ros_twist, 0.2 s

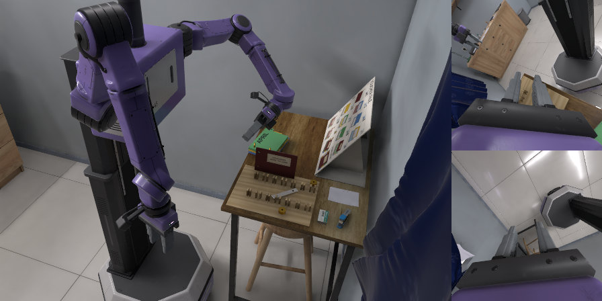R 298 -380 201, 0 0 -100, -94 35 0, 40. L 356 193 173, -43 -78 -45, -31 60 -74, 27. Base. Camera 659 -935 992, -26 75 -61, 94 33 1

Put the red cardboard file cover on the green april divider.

right_twist: {linear: {x: 0.000, y: 0.000, z: 0.000}, angular: {x: 0.00, y: 0.00, z: 0.00}}
right_gripper: {position: 0.040}
left_twist: {linear: {x: 0.076, y: 0.015, z: -0.019}, angular: {x: 1.12, y: -0.56, z: -0.29}}
left_gripper: {position: 0.027}
cmd_vel: {linear: {x: 0.000, y: 0.000}, angular: {z: 0.00}}
